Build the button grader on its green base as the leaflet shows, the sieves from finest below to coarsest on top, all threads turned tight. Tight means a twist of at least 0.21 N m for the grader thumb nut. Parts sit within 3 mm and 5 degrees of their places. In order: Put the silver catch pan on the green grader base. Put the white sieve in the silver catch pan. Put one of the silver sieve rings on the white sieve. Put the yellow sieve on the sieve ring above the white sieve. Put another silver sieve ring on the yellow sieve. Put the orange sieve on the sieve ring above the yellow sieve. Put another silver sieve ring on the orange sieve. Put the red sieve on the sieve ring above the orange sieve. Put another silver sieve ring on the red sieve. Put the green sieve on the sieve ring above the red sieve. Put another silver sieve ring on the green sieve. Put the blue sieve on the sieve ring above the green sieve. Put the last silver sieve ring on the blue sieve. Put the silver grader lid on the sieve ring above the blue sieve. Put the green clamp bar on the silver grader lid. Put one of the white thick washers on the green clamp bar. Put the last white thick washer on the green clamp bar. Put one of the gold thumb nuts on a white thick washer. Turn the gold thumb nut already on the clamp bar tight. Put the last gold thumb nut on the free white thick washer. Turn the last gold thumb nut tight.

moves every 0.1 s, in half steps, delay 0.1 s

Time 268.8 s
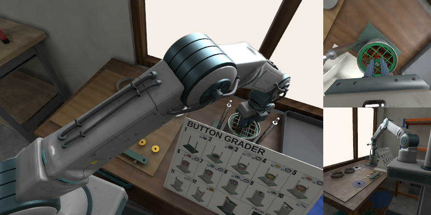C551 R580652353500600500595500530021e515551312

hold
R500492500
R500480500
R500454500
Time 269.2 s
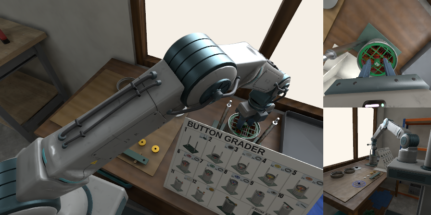C551 R580652353500600500595500530036e515551312

R500426500
R500402500
R498388499
R488388509500496500500
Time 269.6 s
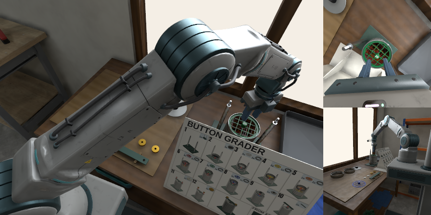C551 R580636353500600500596500530036e512545310

R470398526500488500500
R445432546500480500500
R427478561499474502500
R416518570499470502500
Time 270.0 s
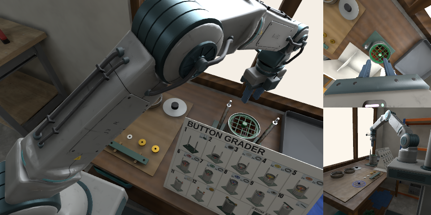C551 R572619359500600501592499539036e505535309

R414538574500468500500
R414544571500468500500
R415544569500470500500
R415546569500470500500
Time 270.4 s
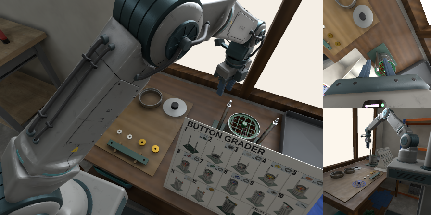C551 R555626373500600500581500558036e499532315

R415546569500468500500
R415546569500468500500
R416546570500470500500
R416548570500470500500
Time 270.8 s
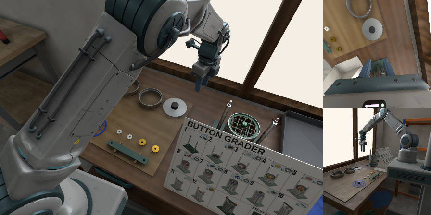C551 R537635387500600500567500574036e495534322

R415548569500470500500
R415546569500470500497
R417548569502470501500
R417548569502470501500
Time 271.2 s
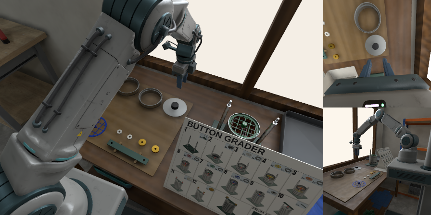C551 R520645401500600500550500587033e490538332

R417548569500470500500
R415548569500470500500
R416552568500470500500
R423554563500472500500
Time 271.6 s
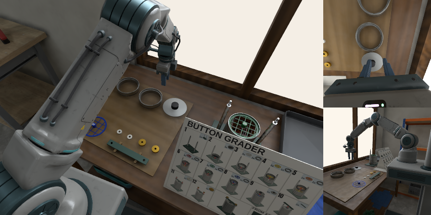C551 R503655415500600500530500595033e485547343

R431554558500474500500
R448550543503480499500
R469542523503490499500
R490526508500496500500
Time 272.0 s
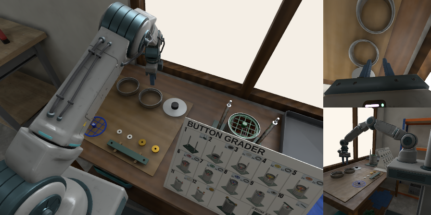C551 R490666425500600500514500599033e480557352

R498510503500498500500
R499502502
hold
hold
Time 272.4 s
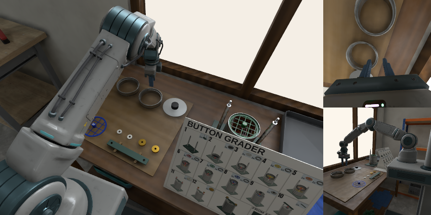C551 R489668426500600500513500599033e479560354

R501508498
R501520498
R501538498
R500550500
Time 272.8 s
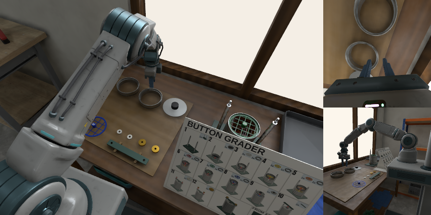C551 R489671425500600500513500599033e479561354

R498556499
R498550499
R500538500
R500526500
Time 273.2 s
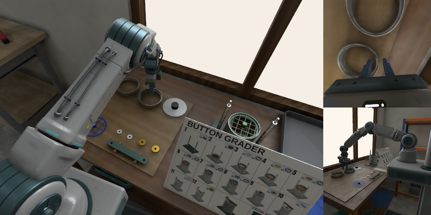C551 R489681425500600500513500599033e479568356

R500514500
hold
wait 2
R501500498500500500467
hold
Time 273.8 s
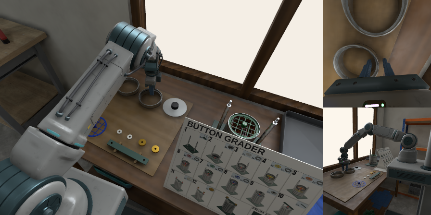C551 R489684425500600500513500599033e479571357

hold
hold
R500492500
R502480501
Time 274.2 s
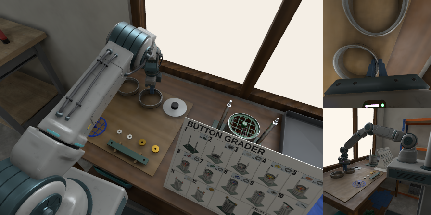C551 R489684425500600500513500599008e480571357

R507460497
R516436489
R533420478
R549414467
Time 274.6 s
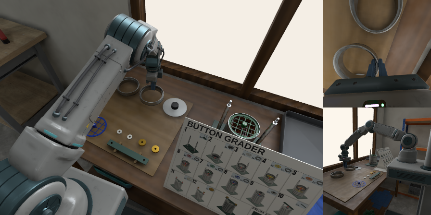C551 R491674424500600500513500599008e480565355

R563416459
R567418457
R568420455
R569422453
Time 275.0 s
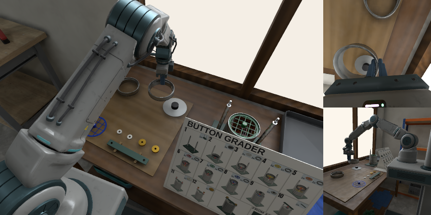C551 R504657416500600500513500599008e486552346

R572424453
R574428452
R576430450
R578434450
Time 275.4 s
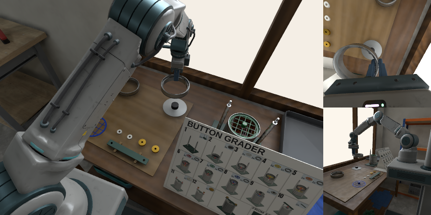C551 R519642407500600500513500599008e491543335

R579436448
R580440446
R583442446
R583446446
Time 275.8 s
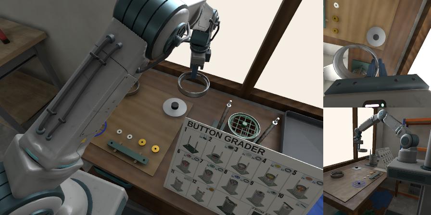C551 R535630396500600500513500599008e496538326

R586446445
R584448444
R585450442
R587452443
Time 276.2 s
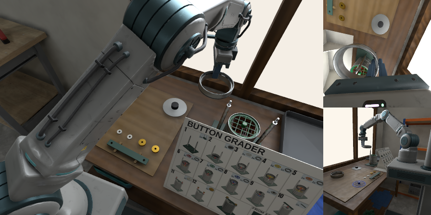C551 R552619385500600500513500599008e501537318

R587452443
R586452445
R584464444
R584484444
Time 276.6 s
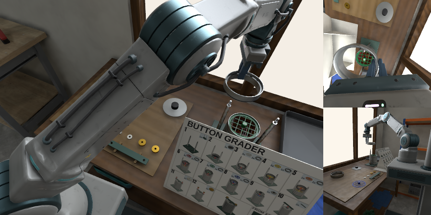C551 R570609374500600500513500599008e507540313

R568524455
R540570473
R512602491
R501614498
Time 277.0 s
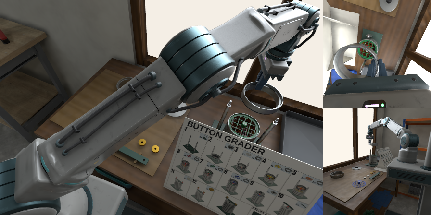C551 R582617366499600500513500599008e513549312

R500608500
R500600500
R500580500
R498554499
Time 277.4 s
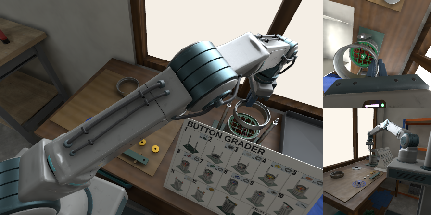C551 R582638366500600500513500599008e517555312

R498528499
R500510500
hold
hold
